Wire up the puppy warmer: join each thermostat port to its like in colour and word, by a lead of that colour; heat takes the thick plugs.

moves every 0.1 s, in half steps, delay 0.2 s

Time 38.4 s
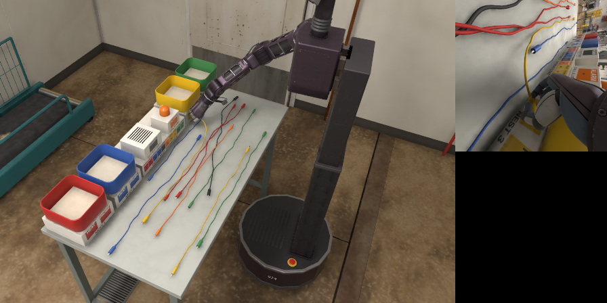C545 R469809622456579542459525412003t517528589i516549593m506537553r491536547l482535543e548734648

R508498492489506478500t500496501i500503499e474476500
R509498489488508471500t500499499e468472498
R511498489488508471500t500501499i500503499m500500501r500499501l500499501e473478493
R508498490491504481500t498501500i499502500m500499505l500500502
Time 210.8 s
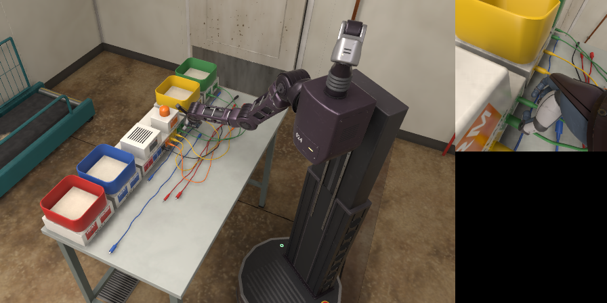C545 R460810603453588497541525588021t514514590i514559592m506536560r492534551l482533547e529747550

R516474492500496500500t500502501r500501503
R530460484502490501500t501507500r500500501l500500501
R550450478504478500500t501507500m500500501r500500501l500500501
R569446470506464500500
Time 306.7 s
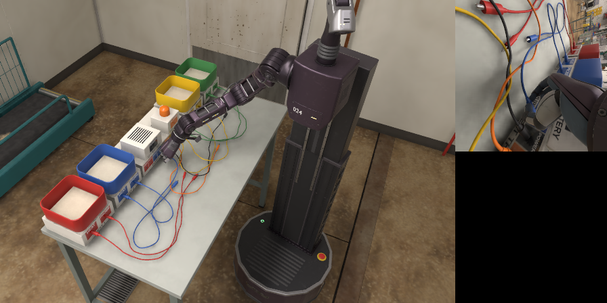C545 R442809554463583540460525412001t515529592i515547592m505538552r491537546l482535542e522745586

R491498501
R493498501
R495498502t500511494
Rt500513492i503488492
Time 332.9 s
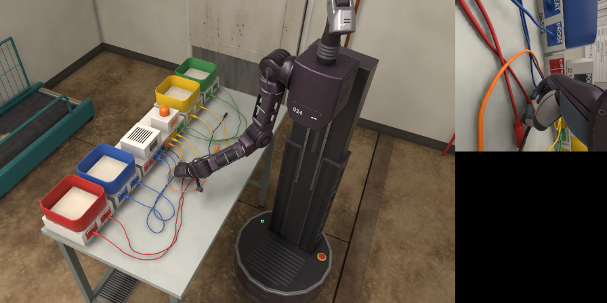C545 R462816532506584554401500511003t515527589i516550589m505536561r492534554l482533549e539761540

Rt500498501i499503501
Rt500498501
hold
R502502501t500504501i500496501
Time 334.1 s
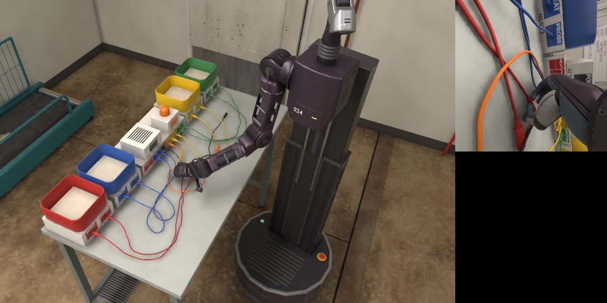C545 R462816532505584554401499511002t514529590i515549591m505536562r492534555l482533550e539761540

Rm500500497r500500498l501501498
Rt502510495i502490495m500500497r500500498l501501498
Rr500500498
Rt502513494i502487494m500500497r500500498l500500498
R502504494t502518490i503483490r500500498l500500498
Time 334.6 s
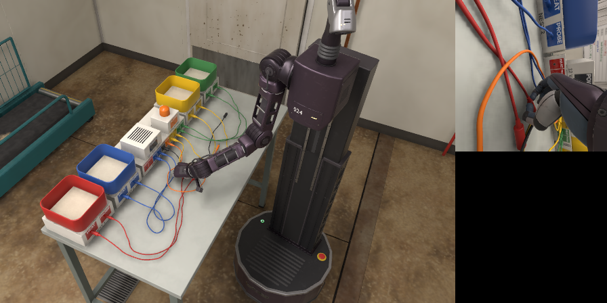C545 R462816532505584554401499511000t515530589i516549590m505536557r492534551l483534546e539761540

R501504487t503518489i504482489m500500498r500500498
R499500480t503519488i504481488m500500498r500501498l500500498
R498492473t503520487i504481487m500501498r500501498
R494478472501498498500l500501499
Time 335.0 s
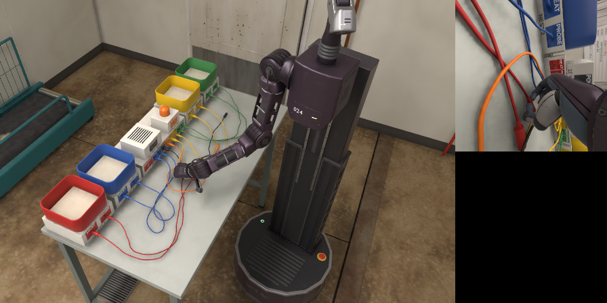C545 R462816530506584554401499511000t514530590i515548592m505536554r492534549l482534544e538761539

R493462475501494498500t503518488i504483488m500501499r500501499
R493452486499486497500t502514492i503487492m500501499r500501499l500501499
R491448496498476495500t502509495i502491495
R482452508499462493500t502512493i503489493
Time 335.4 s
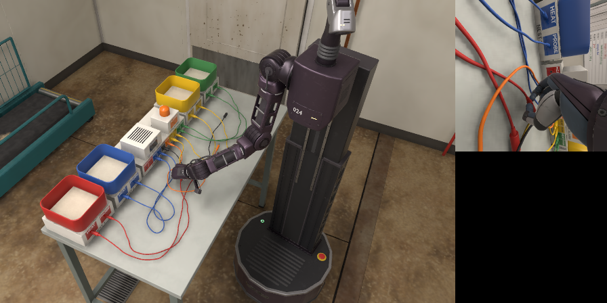C545 R460810525505584554400501507001t514530591i515548592m505538553r492536547l482535543e538761537

R478460512499452491500t502514492i503487491
R476470516500446489500t502516491i503485490
R474476515500442489500t503517489i504484488e475490583
R474486515501442487500t503519488i504482487
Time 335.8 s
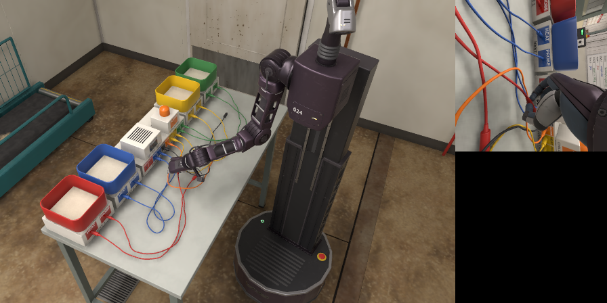C545 R455801528492585553404508473001t514530590i516548592m505538552r492536547l482535542e537761548

R473494517503442488500t503520487i504481486
R476502516503442488500
R476504516505442489500
R476510516505442489500
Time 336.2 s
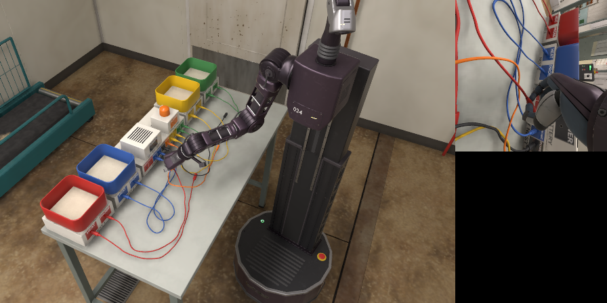C545 R449801531478585549423516438001t514530591i516548592m505538552r492536547l482535542e530757564

R473516517506446492500
R472522516505454493500
R469526517505462493500
R468528515502476496500
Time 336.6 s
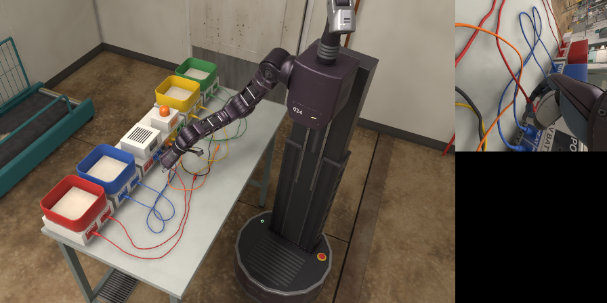C545 R444804534468584543448522418001t514530591i516548592m505538552r492536547l482535542e520750576

R468526515501486498500
R476520510500492500500t503518488i504483487
R484512507t502514492i503487491r499501499
R494506504t501509495i502491494l500501500
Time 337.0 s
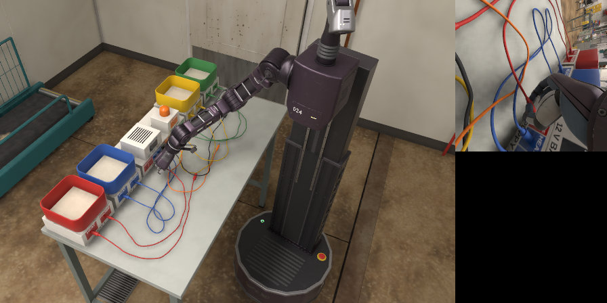C545 R438809537464584540459524412001t514530591i515548592m505538552r492536547l482535542e513746577

hold
hold
hold
hold
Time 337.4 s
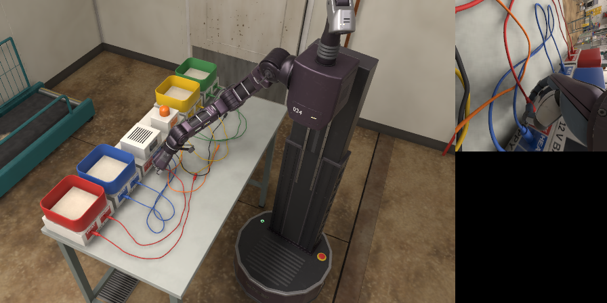C545 R437810538464584540459524412001t514530590i517548592m505538552r491537546l481536542e512746577

R501496503502500501500
R499494508503500503500
R498492510
R499494508
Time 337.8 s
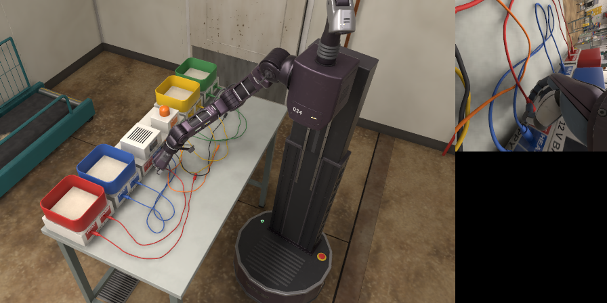C545 R437809538463584540459524412001t514530590i517548592m505538552r491537546l481536542e513745578

R498496506502500501500
R491498505
R490500504
R490500502
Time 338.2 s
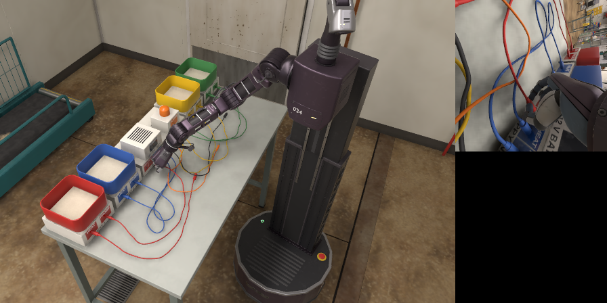C545 R436808540462583541459525412001t514530590i517548592m505538552r491537546l481536542e512745578

R493500501
R492498503
hold
Rt502510495i500490493l500499500
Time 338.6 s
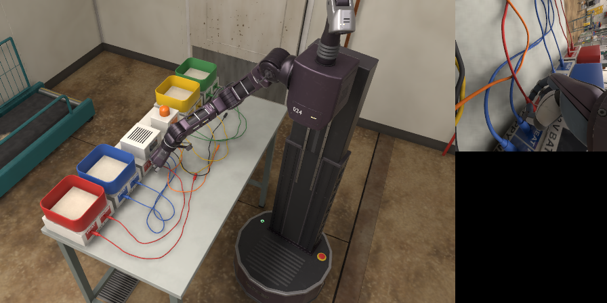C545 R434809541463583541459525412001t514530590i517548592m505538552r491537546l481536542e511744578

Rt503512494i501488492
Rt503511495
Rt502510495i499490493
Rt502513493i502488492
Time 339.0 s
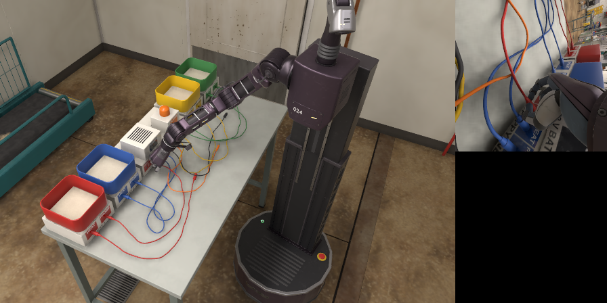C545 R433808541462583541459525412002t515529591i515548592m505538552r491537546l481535542e510744578

Rt502515492i503487491
Rt501511494i501489493
hold
R499500497498500499500t501514492i502487491
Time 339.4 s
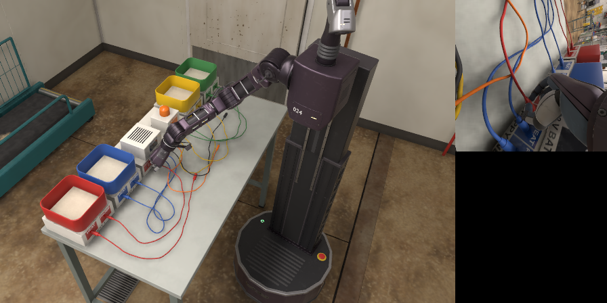C545 R433808541462583541459525412001t516529590i517548592m505538552r491537546l481535542e510744578

R496500494497500497500t501510495i500490493
R493498495498500495500
R490498502t501513494i502488492
R489500506t500515492i503486491r500500501
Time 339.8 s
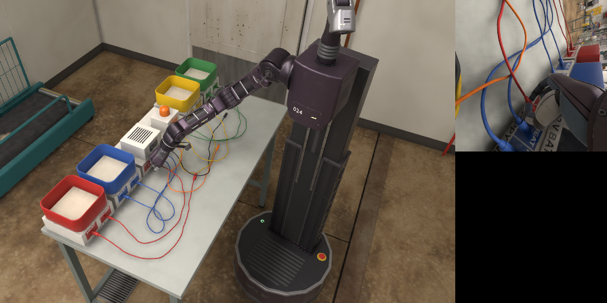C545 R433808540464584540460525412002t517529591i515548591m505538552r491537546l481535542e509743577

R488500508t500517490i503485490
R491500505t501519487i504484488
Rt501515490i503486491l501500501
R497500501500502500500t501516490m500500501
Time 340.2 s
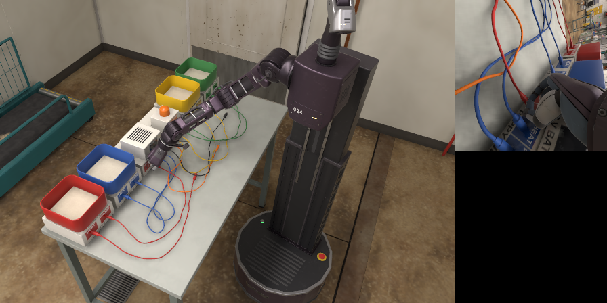C545 R431808541464584540460525412000t516534588i516543589m505538552r491537547l481535542e508743577

Ri503485490
Rt502518487i504484488
Rt502519486i504483487
hold
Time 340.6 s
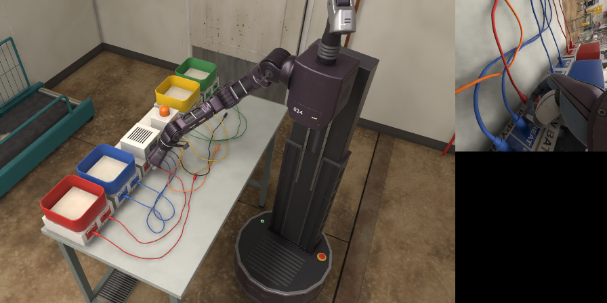C545 R431808541464584540459525412000t516535589i516542590m505538553r491537547l482535542e508743577

Rt502518488i504484488m500500498r500500498l500501500
Rt501513491i503488492r500501498l500501499
Rt500508495i502493496l499501498
R499500502t500505496i501495497m500500499l500500499
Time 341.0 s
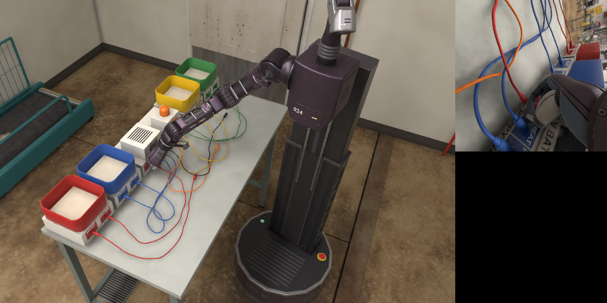C545 R431808541464584540459525412000t516535590i516542590m506538551r491537546l482536541e508743577

R502500501t499502498i500499499m500500501r500499501l500499501
R504500500t499495500i499506501m500498505r500497503l501498506
Rt499491501i499511501m500499510r500497509l500498508
R503500497499500497500i499510501m500499508
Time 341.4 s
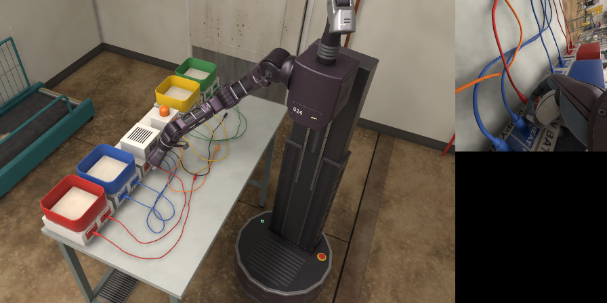C545 R431808541464584540459525412000t515533590i516544590m506537553r492536547l482534542e508743577

R509506493497502492500i499508501m500500505l499499504
R515510489495504487500i499502500m500500503l499500503
R522514488492506482500r500500501l500500503
R525510487492504484500i500499500l501500501
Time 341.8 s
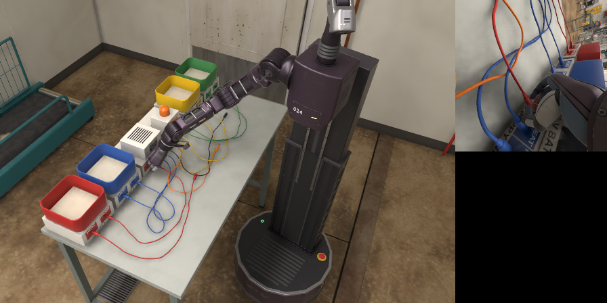C545 R433809540468586539459525412008t515525591i515555592m506536561r492534555l482533549e508743577

R519506491494502489500
R509502495498502495500
hold
hold
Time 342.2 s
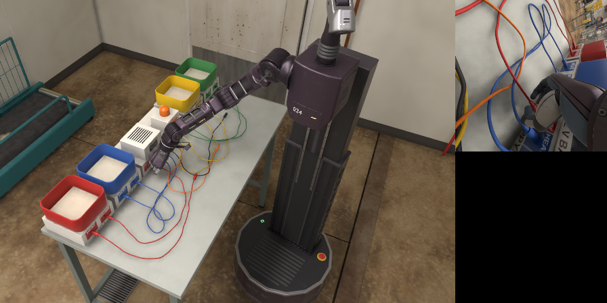C545 R436811539476590536459524412008t515525591i515554592m506536562r492534555l482533550e508743576

hold
R497498501507496514500
R495496502513494527500
R495494502516492535500
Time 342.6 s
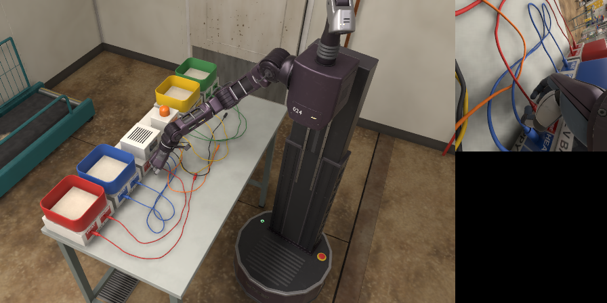C545 R436811539474589537459525412008t515525591i515554592m506536563r492534555l482533550e508743576

R495494502514492534500
R497496501511494522500
hold
hold
